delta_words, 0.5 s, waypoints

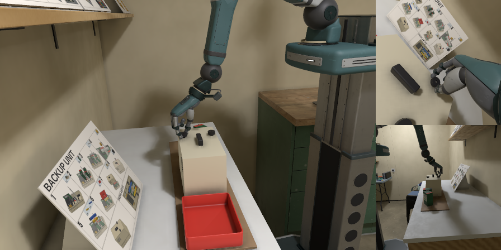R -36 403 1008, -1 100 2, -96 0 -27, 2, tips 1 34 124, 29 59 126, 7 44 72. Camera 587, -2 35 94, 100 5 0

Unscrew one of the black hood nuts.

R down 1 open 13t514491500i487508500m500500500
